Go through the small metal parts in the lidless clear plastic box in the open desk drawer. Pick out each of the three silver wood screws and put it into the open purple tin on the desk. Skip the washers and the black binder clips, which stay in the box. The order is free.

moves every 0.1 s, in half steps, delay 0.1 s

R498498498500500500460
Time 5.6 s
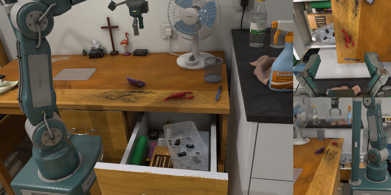C531 R482572488499600500520500598070

R500504494500500500460
R503518486500498500460
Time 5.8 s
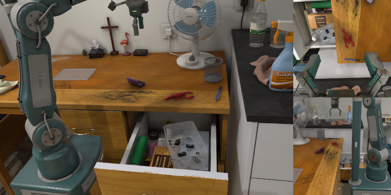C531 R483572488499600500520500598068

R510536475500490500460
R519554461500480500469
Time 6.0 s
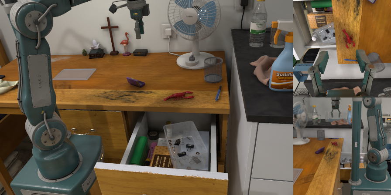C531 R483575486499600500518501598038

R521560457502472500500
R517554461502466500500
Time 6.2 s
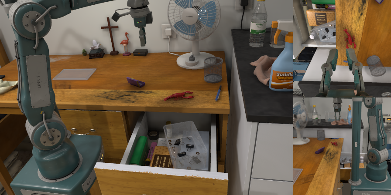C531 R486582482499600500510500600017

R515548465500464500500
R515544467500464498500
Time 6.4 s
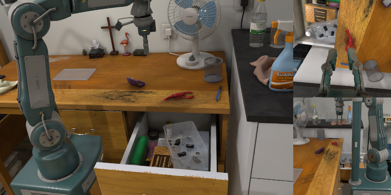C531 R488588478498600501496499600018

R517544467500464498500
R515542467500464500500
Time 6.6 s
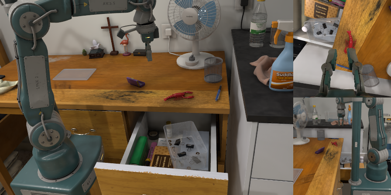C531 R490594474499600501482499598018

R515542467500464500500
R517544467500464500500
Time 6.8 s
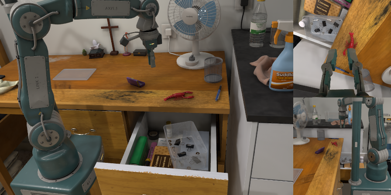C531 R492599471498600501468499595018

R517542467500464500500
R515542467500464500500
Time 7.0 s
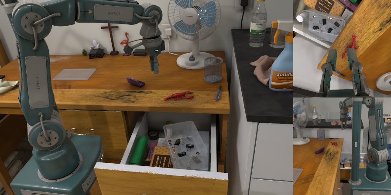C531 R494604467498600501456499590018

R515542467502464498500
R517542467502464498500
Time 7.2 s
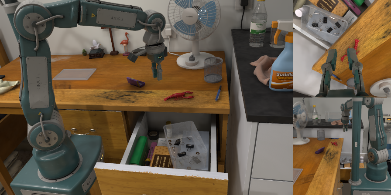C531 R496609464498600501444498583018

R517544465500462500500
R515542467500462500500
